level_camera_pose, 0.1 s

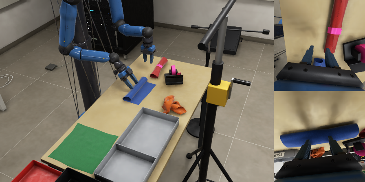R -86 1115 1546, 55 79 -28, 46 0 89, 60. L 22 1058 1754, -1 100 0, 89 1 -46, 40. Base. Camera 1165, -4 60 80, 100 6 0
R479779637555579472546500589060 L505765688499600500589501454040 B500500500

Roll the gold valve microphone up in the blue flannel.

R481778635
